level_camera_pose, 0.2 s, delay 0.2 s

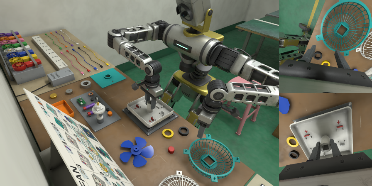R 67 644 732, 0 100 0, -59 0 81, 31. L 282 619 549, 0 100 0, -60 0 -80, 64. Base. Camera 718, 1 62 79, 100 -2 0
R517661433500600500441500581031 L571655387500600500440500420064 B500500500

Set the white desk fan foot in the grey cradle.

R516662435500600500441500581000
